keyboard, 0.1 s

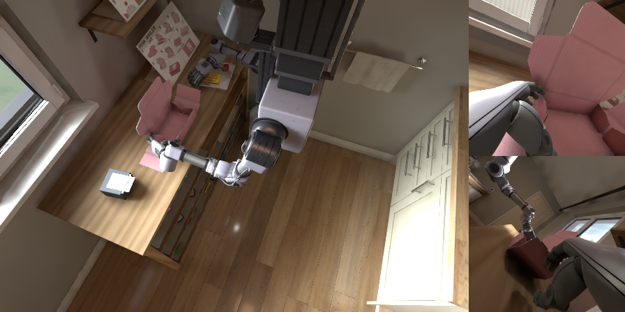R -240 1217 1110, -55 71 -44, -31 -66 -69, 46, tips 15 16 125, 23 77 126, 5 77 125, -14 78 122, -35 78 109. L -381 1225 757, 20 54 82, 97 -1 -24, 96, tips 18 26 117, 28 -120 115, 5 -122 116, -17 -115 117, -42 -110 97. Base. Camera 1286, -2 88 47, 100 2 0

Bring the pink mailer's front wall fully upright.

R> x1
